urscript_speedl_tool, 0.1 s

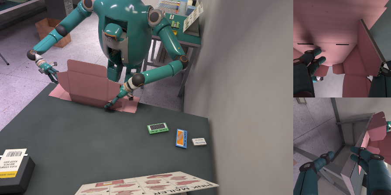R -506 782 915, 74 53 -41, 46 -85 -27, 40, tips 0 -29 145, 12 28 146, -12 28 146. L -138 727 717, -69 72 -3, -6 -10 -99, 90, tips 0 52 146, 12 -59 145, -12 -50 147. Base. Camera 1558, 8 68 73, 99 -12 0

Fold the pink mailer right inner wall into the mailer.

speedl(in_tool([0.003, 0.006, 0.103, 0.00, 0.00, 0.00]), a=5) # right
rq_move(175) # right
set_thumb([0.000, 0.000, 0.000]) # right
set_index([0.000, 0.000, 0.000]) # right
set_middle([0.000, 0.000, 0.000]) # right
speedl(in_tool([0.000, 0.000, 0.000, 0.00, 0.00, 0.00]), a=5) # left
rq_move(77) # left
set_thumb([0.000, 0.032, -0.004]) # left
set_index([0.000, 0.000, 0.000]) # left
set_middle([0.000, -0.025, 0.000]) # left
set_base([0.000, 0.000, 0.00])
